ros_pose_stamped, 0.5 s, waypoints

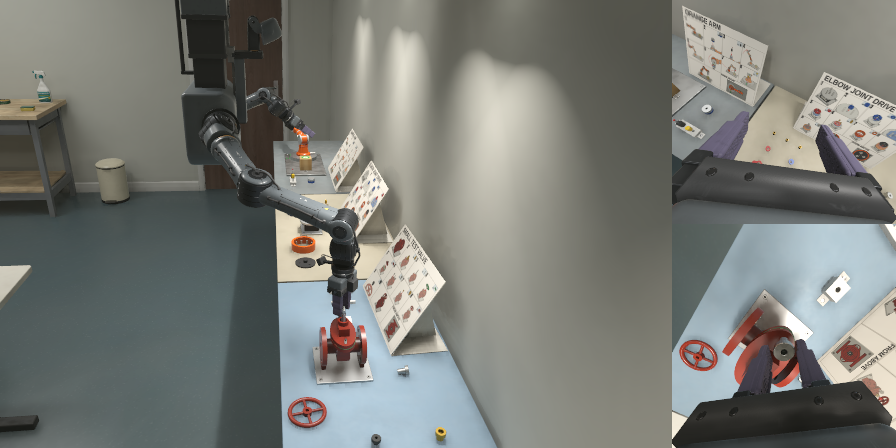R 419 -667 973, 1 0 -100, 62 78 1, 36. L 393 546 1209, 72 26 -64, 34 -94 0, 94. Base. Camera 223 -1958 1856, 12 90 -42, 99 -12 3
right_pose: {position: {x: 0.4187, y: -0.6667, z: 0.9726}, orientation: {x: 0.329, y: 0.944, z: 0.002, w: 0.002}}
right_gripper: {position: 0.0357}
left_pose: {position: {x: 0.3931, y: 0.5456, z: 1.2088}, orientation: {x: -0.892, y: -0.158, z: -0.418, w: 0.072}}
left_gripper: {position: 0.0940}
base: {forward: 0.0000, left: 0.0000, turn_left: 0.000}

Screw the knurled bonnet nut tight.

right_pose: {position: {x: 0.4182, y: -0.6667, z: 0.9726}, orientation: {x: -0.192, y: 0.981, z: 0.001, w: 0.000}}
left_pose: {position: {x: 0.3930, y: 0.5455, z: 1.2085}, orientation: {x: -0.891, y: -0.161, z: -0.418, w: 0.073}}
